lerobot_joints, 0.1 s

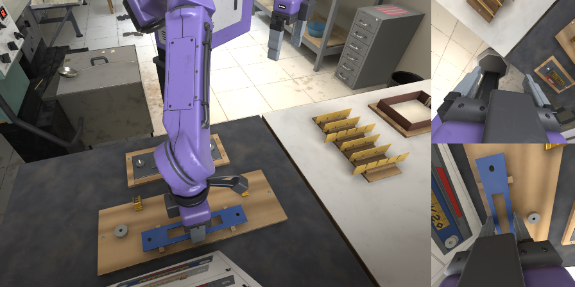R joints 124 10 -35 79 47 -61 88, 513 -514 29, 0 0 -100, -87 50 0, 42. L joints 130 3 73 85 102 98 -137, 416 -82 231, 0 0 -100, 0 -100 0, 94. Torso joints 692. Base. Camera 720 -665 526, -48 51 -71, 73 68 -1
{"right_j1.pos": 123.6, "right_j2.pos": 10.0, "right_j3.pos": -35.4, "right_j4.pos": 79.0, "right_j5.pos": 47.2, "right_j6.pos": -61.0, "right_j7.pos": 87.7, "right_grip.pos": 44, "left_j1.pos": 130.1, "left_j2.pos": 2.7, "left_j3.pos": 72.9, "left_j4.pos": 85.4, "left_j5.pos": 101.6, "left_j6.pos": 98.1, "left_j7.pos": -136.6, "left_grip.pos": 100, "t1.pos": 691.9, "forward.pos": 0.0, "left.pos": 0.0, "turn_left.pos": 0.0}

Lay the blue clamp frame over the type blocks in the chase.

{"right_j1.pos": 125.4, "right_j2.pos": 9.3, "right_j3.pos": -36.0, "right_j4.pos": 79.5, "right_j5.pos": 46.9, "right_j6.pos": -62.6, "right_j7.pos": 88.6, "right_grip.pos": 34, "left_j1.pos": 130.2, "left_j2.pos": 2.9, "left_j3.pos": 72.9, "left_j4.pos": 85.6, "left_j5.pos": 101.6, "left_j6.pos": 98.0, "left_j7.pos": -136.5, "left_grip.pos": 100, "t1.pos": 692.0, "forward.pos": 0.1, "left.pos": 0.0, "turn_left.pos": 0.0}
